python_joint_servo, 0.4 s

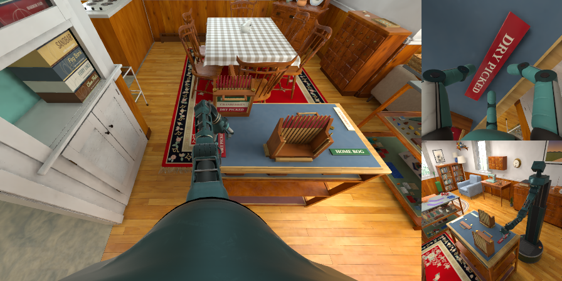R joints -5 49 45 -45 -96 -90, 623 -47 907, 0 -9 -100, 0 100 -9, 66, tips 0 -41 148, 35 20 148, -36 21 148. Torso joints 708. Base. Camera 103 1 1594, 59 1 -81, 1 -100 0
arm.servo_j([-0.080, 0.861, 0.781, -0.787, -1.679, -1.564])
arm.gripper.move(0.066)
arm.move_thumb(0.000, -0.041, 0.148)
arm.move_index(0.035, 0.020, 0.148)
arm.move_middle(-0.036, 0.021, 0.148)
torso.move(0.708)
base.move(0.000, 0.000, 0.000)

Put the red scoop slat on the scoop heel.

arm.servo_j([-0.080, 0.870, 0.666, -0.782, -1.604, -1.489])
arm.move_thumb(0.000, -0.042, 0.148)
arm.move_index(0.035, 0.021, 0.148)
